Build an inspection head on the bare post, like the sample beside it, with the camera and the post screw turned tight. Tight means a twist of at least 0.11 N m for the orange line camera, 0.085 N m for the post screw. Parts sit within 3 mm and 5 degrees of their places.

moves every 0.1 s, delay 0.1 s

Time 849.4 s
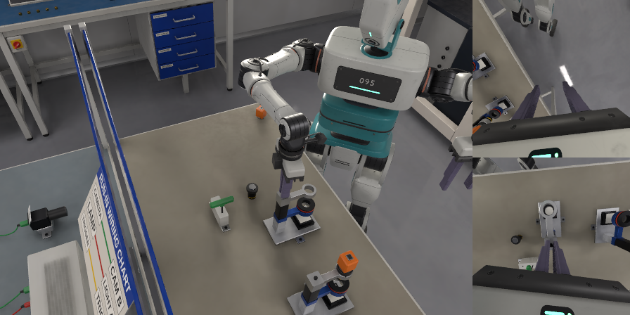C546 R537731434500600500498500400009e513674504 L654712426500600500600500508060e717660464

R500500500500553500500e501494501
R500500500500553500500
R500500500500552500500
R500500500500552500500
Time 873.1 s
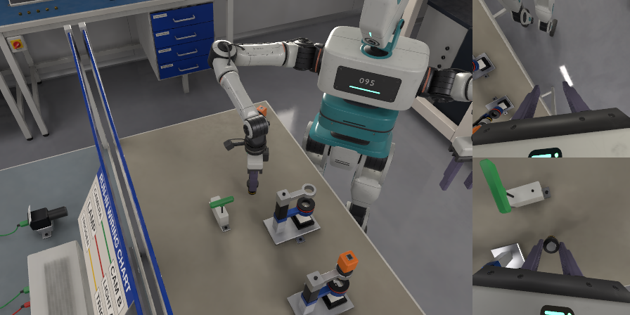C546 R516758469500600500499500600041e489676538 L654712426500600500600500508060e717660464

R509452493
R515454491
R519456488
R525461484
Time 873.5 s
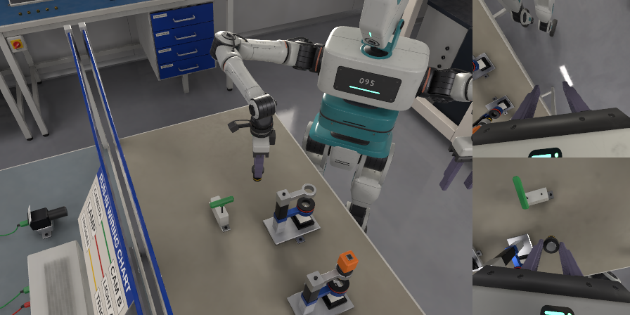C546 R521737466500600500499500600041e493667534 L654712426500600500600500508060e717660464

R530467481
R535475478
R538481476
R540486475
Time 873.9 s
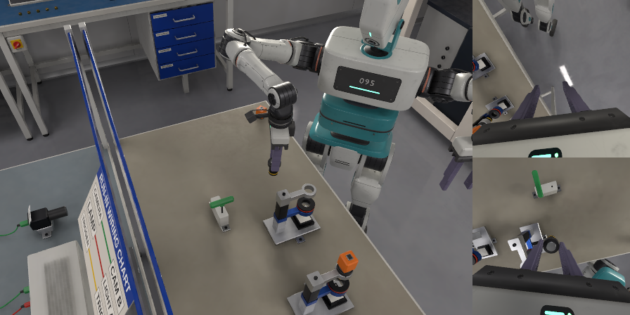C546 R535724457500600500499500600041e503661522 L654712426500600500600500508060e717660464

R541490474e531489471
R539494476
R534498478
R523505485
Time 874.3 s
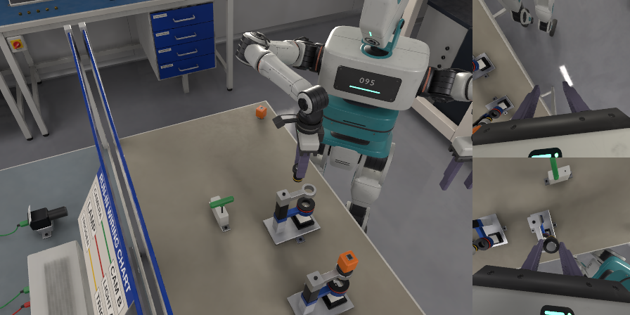C546 R553720446500600501499499600041e517658509 L654712426500600500600500508060e717660464

R512510492
R505507497
hold
hold
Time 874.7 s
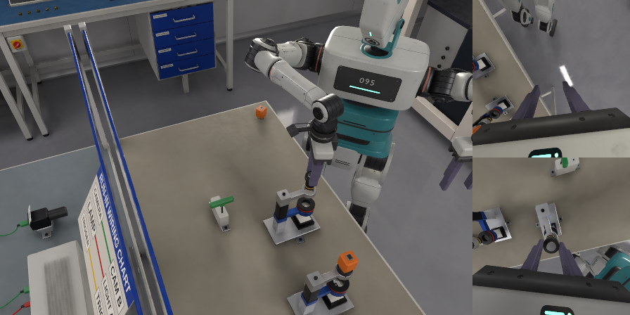C546 R558723443500600500500500600041e519659507 L654712426500600500600500507060e717660464

hold
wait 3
R499501500
R499502500
R499504500
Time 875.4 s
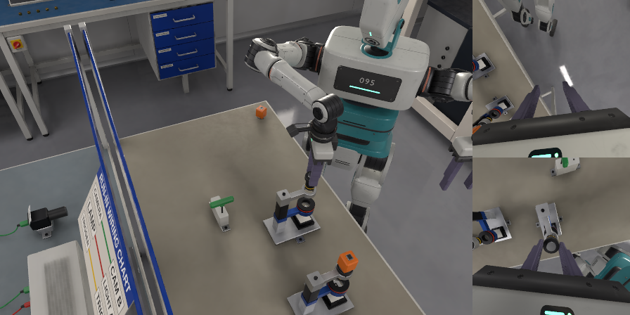C546 R557723443500600500499500600041e519659507 L654712426500600500600500508060e717660464

R500505500
R500505500
R500505500
R500505500
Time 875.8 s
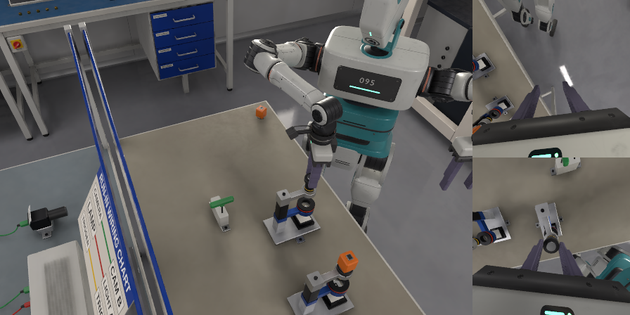C546 R557726442500600500499500600041e518660507 L654712426500600500600500508060e717660464

R500504500
R500502500
hold
hold
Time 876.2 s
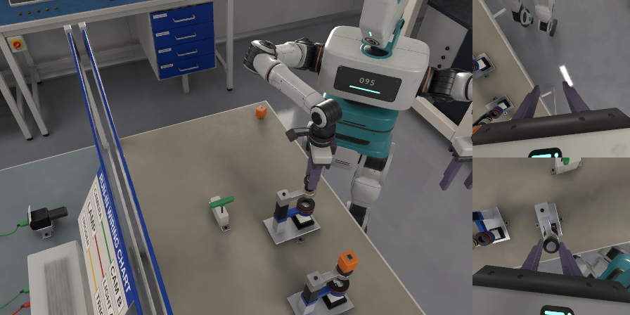C546 R557727442500600500499500600041e518661506 L654712426500600500600500508060e717660464

R500508500
R500516500
R500517500
R500514500
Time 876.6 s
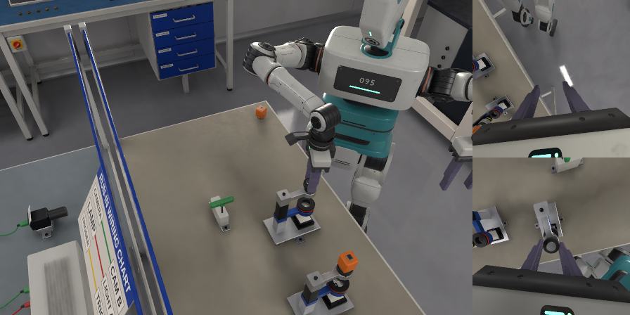C546 R557732442500600500499500600041e517663506 L654712426500600500600500508060e717660464

R500509500
R500506500500500500515
hold
hold
